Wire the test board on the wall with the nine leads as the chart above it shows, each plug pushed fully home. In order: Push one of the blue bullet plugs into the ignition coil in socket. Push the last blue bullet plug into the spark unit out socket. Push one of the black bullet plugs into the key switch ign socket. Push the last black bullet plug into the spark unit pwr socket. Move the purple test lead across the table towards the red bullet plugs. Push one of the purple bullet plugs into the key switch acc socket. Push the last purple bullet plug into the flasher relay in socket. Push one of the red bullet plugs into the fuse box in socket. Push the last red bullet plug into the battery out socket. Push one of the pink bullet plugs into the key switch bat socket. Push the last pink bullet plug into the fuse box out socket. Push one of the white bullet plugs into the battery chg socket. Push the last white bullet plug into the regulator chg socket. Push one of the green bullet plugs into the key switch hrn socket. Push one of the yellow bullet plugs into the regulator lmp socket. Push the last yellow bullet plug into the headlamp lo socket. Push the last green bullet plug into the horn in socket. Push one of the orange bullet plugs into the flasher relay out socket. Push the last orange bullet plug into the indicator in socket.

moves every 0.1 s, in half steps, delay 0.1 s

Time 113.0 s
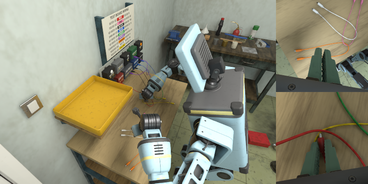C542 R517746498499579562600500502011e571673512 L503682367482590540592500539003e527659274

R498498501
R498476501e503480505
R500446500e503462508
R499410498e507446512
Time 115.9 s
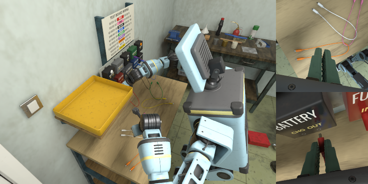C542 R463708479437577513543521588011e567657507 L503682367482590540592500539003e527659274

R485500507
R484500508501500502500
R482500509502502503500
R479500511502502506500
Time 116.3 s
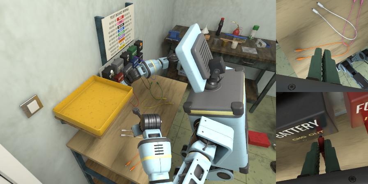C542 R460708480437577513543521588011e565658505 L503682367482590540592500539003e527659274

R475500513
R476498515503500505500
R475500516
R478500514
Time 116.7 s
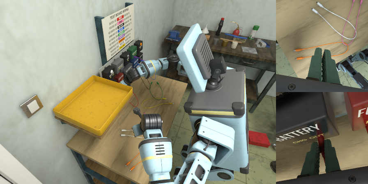C542 R459708481437576513543520588011e564659504 L504681367482590541592500539003e527659274

R486500509500502504500e500494500
R496500505499500503500
R499500503500500500500
R500500500
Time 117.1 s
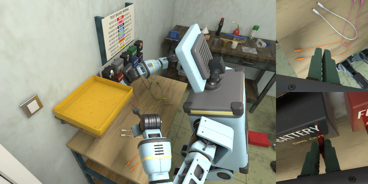C542 R459708481437576513543521588011e565658504 L503682367482590540592500539003e527659274

hold
hold
R500500500500500500511
hold
hold
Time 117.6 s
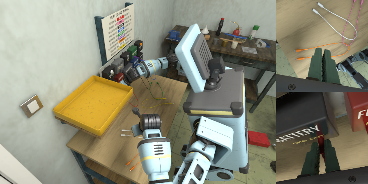C542 R459708481437576513543520588011e565658504 L503682367482590540592500539003e527659274

hold
R511494498
R530480491
R560472483500502500500
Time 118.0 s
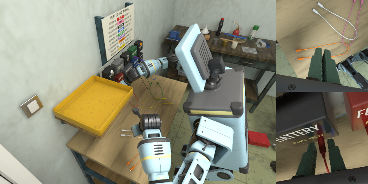C542 R460708481437576513543521588022e565657505 L503682367483590540592500539003e527659274

R592474477502508499500e542466544
R613492473502516496509e542468540
R618512470504522495500e528482525
R615530465506528494500e510492508
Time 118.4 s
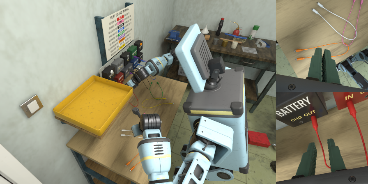C542 R481703475439577519550519585030e574651514 L503681367482590541592500539003e527658274

R610544457507534493500e487500487
R600550444508540490500e460510459
R587554431510546489500e437520431
R575556420510548489500e426534409
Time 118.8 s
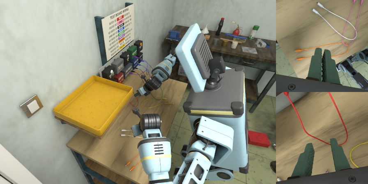C542 R501710467447578535568513573031e571651511 L503682367482590540592500539003e527659274

R564558410507548489500e426544395
R553562412506544487500e436526387
R543564418505538490500e448506384
R530562446503528493500e468512416
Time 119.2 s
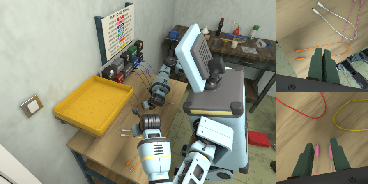C542 R515724447472579555590502543031e554658484 L503682367483590540592500539003e527659274

R511558484501514497500e488526465
R500544507
R498522508
hold
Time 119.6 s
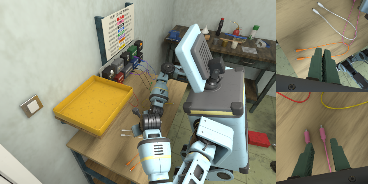C542 R518734443479578558594500534031e552662479 L503682367483590540592500539003e527659274

hold
hold
hold
R496512509499500498494
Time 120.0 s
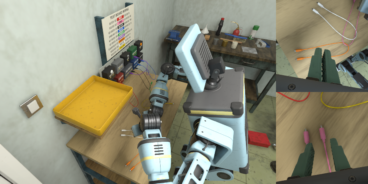C542 R518735443478578558594500535031e552662480 L503682367482590540592500539003e527659274

R495526518
R492534524
R490534525
R493530523
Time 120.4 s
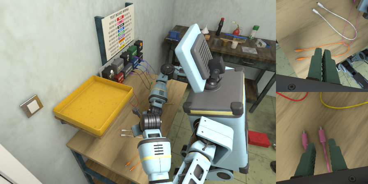C542 R517739446479579558594500534025e553665481 L503682367482590540592500539003e527659274

R495522518
R494518513
R496514512500500500475
R497508507
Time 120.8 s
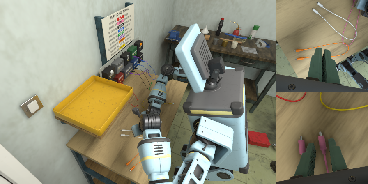C542 R515745451479579558594500534025e554668484 L503682367482590540592500539003e527659274

hold
hold
R502498499
R505476497e500478500
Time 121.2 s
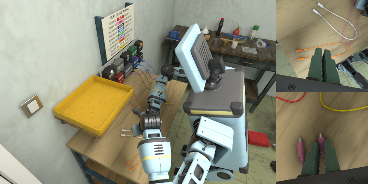C542 R515746451479579558594500534011e554668484 L503682367482590540592500539003e527659274

R507446496500498500500e502460506
R502412499503486501500e507436519
R495390508506472501500e516422533
R483376511507460503500e525406536
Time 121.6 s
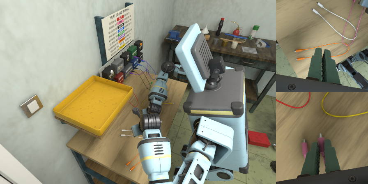C542 R516735451476579557592500539011e554660486 L503682367483590540592500539003e527659274

R477378508507452503500e534406538
R473380503505448504500e540414541
R473382495506444506500e547422541
R475380487505442508500e552430541
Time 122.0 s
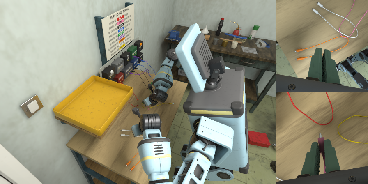C542 R512709452456575549574500567011e561641494 L503682367483590540592500539003e527659274

R477380479504442507500e555440541
R479382471504442507500e554448537
R479384463504442510500e551458532
R477386456504442510500e543468527
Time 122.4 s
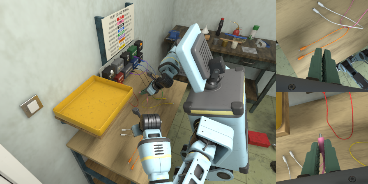C542 R506681447433570525534500594011e575625504 L503682367483590540592500539003e527659274

R475388449501444509500e531480518
R471390443501444509500e520484509
R469392439500446507500e509488499
R467392436498448508500e498490489
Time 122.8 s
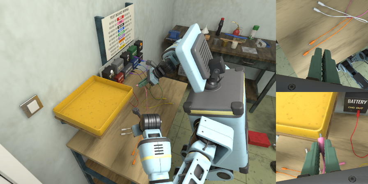C542 R500657436425566496494499600011e580621506 L503682367482590540592500539003e527659274

R470392434498448508500
R474390436498448508500
R479392440496450509500
R485396443496454509500
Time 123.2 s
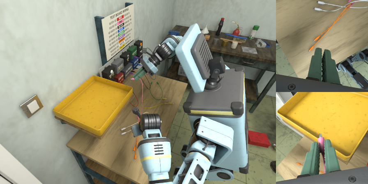C542 R495636424428563470461500592011e577621502 L503682367482590540592500539003e527659274

R491402449497458507500e473494458
R494420461499466506500e479492459
R497440473498476504500e484494467
R499470487499488503500
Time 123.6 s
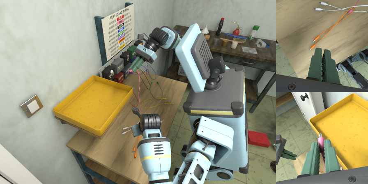C542 R493616413438559447435500576011e572620494 L503682367482590540592500539003e527659274

R501488497499496503500
hold
hold
hold
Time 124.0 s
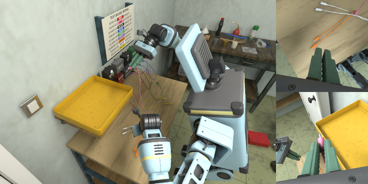C542 R492612412441557444431499572011e570620492 L503682367482590540592500539003e527659274

hold
hold
R500500500
hold
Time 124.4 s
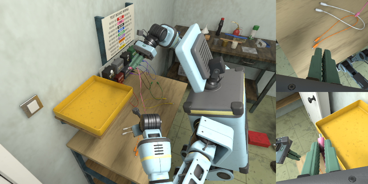C542 R492612412441557444431499572011e570620492 L503682367482590540592500539003e527659274

hold
hold
hold
hold
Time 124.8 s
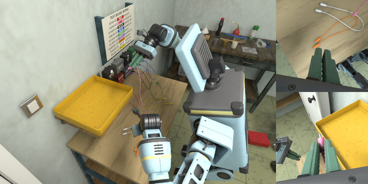C542 R492612412440557444431499572011e570620492 L503682367482590540592500539003e527659274

hold
hold
hold
hold
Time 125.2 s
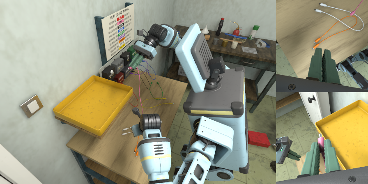C542 R492612412440557444431499572011e570620492 L503682367482590540592500539003e527659274

hold
hold
hold
hold
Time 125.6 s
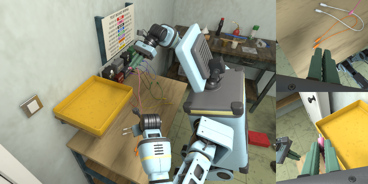C542 R492612412440557444431499572011e570620492 L503682367482590540592500539003e527659274

hold
hold
hold
hold
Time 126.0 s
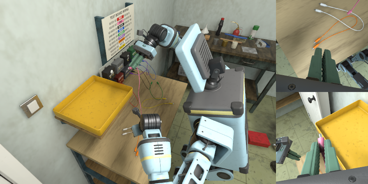C542 R492612412441557444431499572011e570620492 L503682367482590540592500539003e527659274

hold
hold
hold
hold
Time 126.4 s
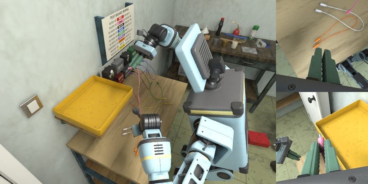C542 R492612412441557444431499572011e570620492 L503682367482590540592500539003e527659274

hold
hold
hold
hold
